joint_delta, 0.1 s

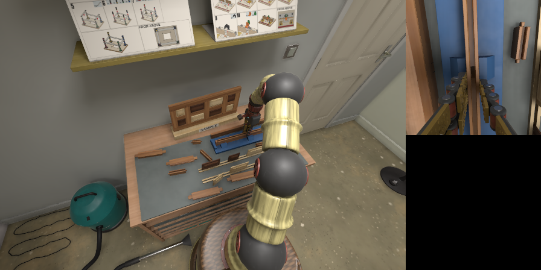R joints 32 38 25 75 -1 42 60, 593 -359 78, -1 0 -100, -100 4 1, 18. Torso joints 264. Camera 50 159 949, 57 -22 -79, -36 -93 0

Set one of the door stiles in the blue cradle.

R498499503503494490506482
